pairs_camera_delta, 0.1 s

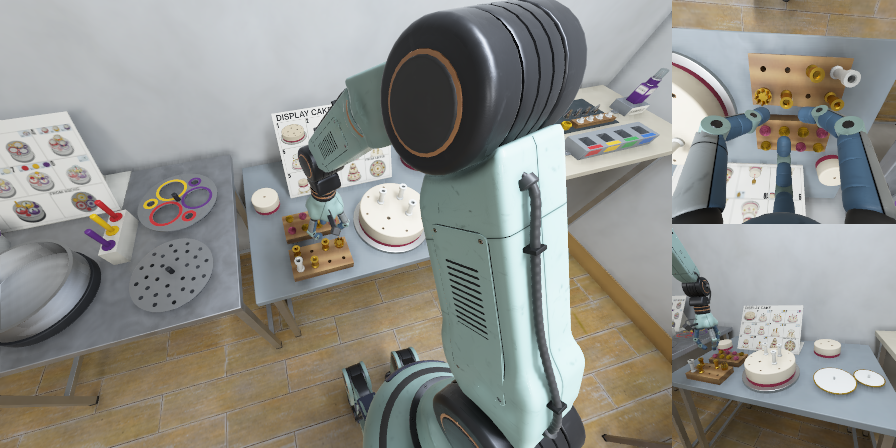R -28 12 716, 1 57 82, -98 -16 12, 38, tips 0 -27 147, 24 14 147, -23 13 147. Base. Camera 746, 0 -57 -82

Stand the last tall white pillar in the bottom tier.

position x=-41 y=+35 z=-12 rotation rx=-0.3 ry=-0.2 rz=+0.1 grip=+1 thumb thumb_x=+0 thumb_y=+0 thumb_z=+0 index index_x=+0 index_y=+0 index_z=+0 middle middle_x=+0 middle_y=+0 middle_z=+0
